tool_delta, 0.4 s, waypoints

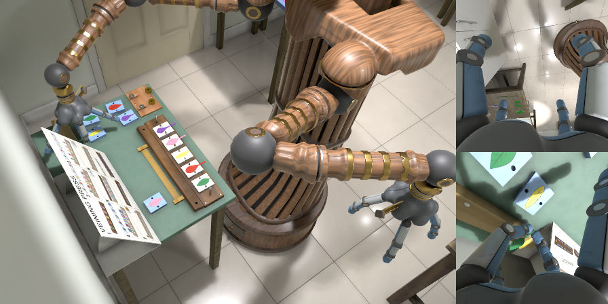R -481 1323 941, 14 97 -20, 55 -24 -80, 3, tips 0 -11 179, 142 0 161, 0 11 179, -139 0 163. L 514 1038 484, 0 100 0, -95 0 32, 195, tips 0 110 179, 110 0 179, 0 -110 179, -110 0 179. Camera 1383, 5 83 56, 100 -6 0

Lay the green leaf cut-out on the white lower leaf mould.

R547472481500500500497t500502499i500500500m500497499r500500500 L500500500
